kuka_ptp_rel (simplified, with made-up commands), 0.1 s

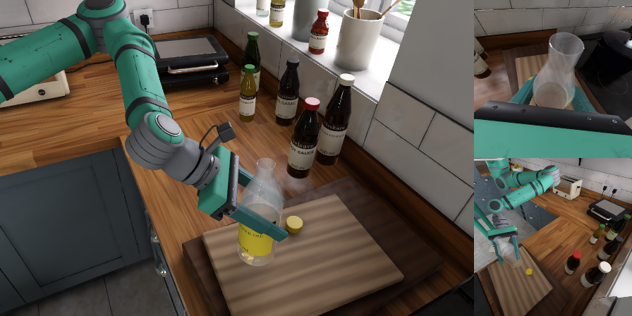R joints 17 100 94 127 137 67 -84, 241 -633 1086, 22 -76 -62, -96 -28 0, 73. Camera -189 -675 1589, 73 22 -65, 31 -95 3

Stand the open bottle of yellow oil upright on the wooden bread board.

PTP_REL {A1 0.00, A2 -0.05, A3 0.00, A4 0.00, A5 0.10, A6 -0.01, A7 -0.03}
GRIP(112.5)
